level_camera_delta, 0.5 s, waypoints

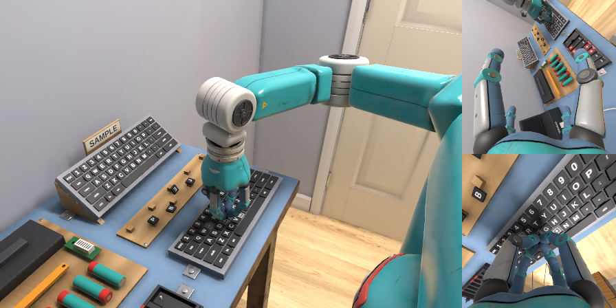R -2 459 474, 0 100 0, 89 0 -45, 4, tips 0 -7 122, 10 0 122, 0 10 122, -10 0 122. L -213 240 128, 12 53 84, 89 31 -33, 126, tips 0 73 123, 73 0 123, 0 -73 123, -73 0 123. Base. Camera 501, 1 58 82, 100 -2 0

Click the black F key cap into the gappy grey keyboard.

R499513499500500500496t500504498i492500495m500493495r507500495 B500500500
